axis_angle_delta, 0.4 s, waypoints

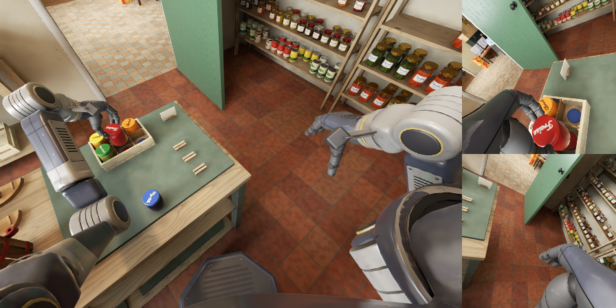R 329 -274 1049, 0 0 -100, 100 0 0, 96, tips 15 -12 123, 21 106 124, 4 106 125, -13 107 122, -28 104 102. L 613 309 934, 0 0 -100, -96 26 0, 45, tips 15 -16 124, 24 -77 125, 6 -76 125, -10 -43 56, -22 -42 51. Base. Camera 104 -13 1429, 55 -10 -83, -18 -98 0

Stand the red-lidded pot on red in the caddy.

right position: 0.0 0.0 0.0; rotation: -0.30 -0.95 0.03 0.1
left position: -0.1 0.0 -5.0; gripper: 3.0; thumb: 0.1 -1.3 -0.2; index: -0.1 0.8 -0.1; middle: 0.0 0.6 -0.2; ring: 0.0 0.0 0.0; little: 0.0 0.0 0.0
base: 0.0 0.0 0.0
